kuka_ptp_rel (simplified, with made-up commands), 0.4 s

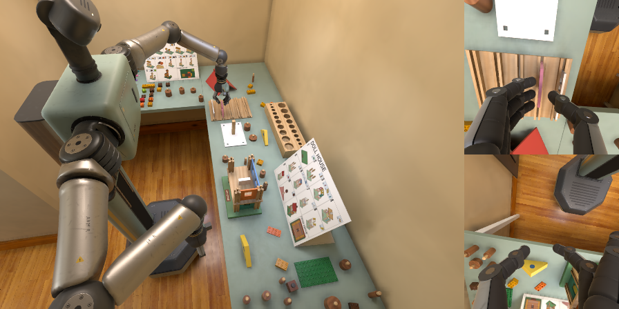R joints 99 86 -118 137 -76 -13 34, 299 -371 190, -1 0 -100, -26 97 0, 37, tips 0 -29 145, 23 102 129, 0 26 147, -23 101 131. L joints 93 61 -125 73 -59 11 104, 513 540 121, 0 0 -100, -100 0 0, 20, tips 0 20 145, 23 -18 147, 0 -18 147, -23 -18 147. Torso joints 844. Base. Camera 363 -645 1035, 12 62 -78, 99 -17 2

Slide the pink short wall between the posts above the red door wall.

L: PTP_REL {A1 -6.26, A2 -1.47, A3 3.40, A4 -3.53, A5 2.35, A6 -0.50, A7 -1.08}
L: GRIP(20.3)
